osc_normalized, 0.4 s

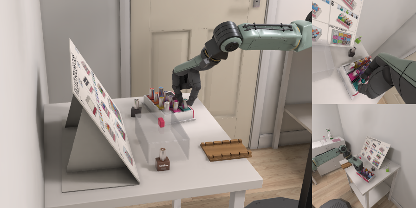R 470 -54 68, -1 -1 -100, 60 -80 0, 6, tips 19 39 149, 21 75 150, 9 54 76, -13 52 67. Base. Camera 865 1152 632, -22 -88 -42, -97 23 2

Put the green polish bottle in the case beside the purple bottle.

[0.003, 0.000, 0.006, 0.000, 0.000, 0.000, 0.79, -0.001, -0.021, 0.000, -0.003, 0.011, 0.000, 0.000, -0.017, 0.032, 0.000, -0.014, 0.046, 0.000, 0.000, 0.000]
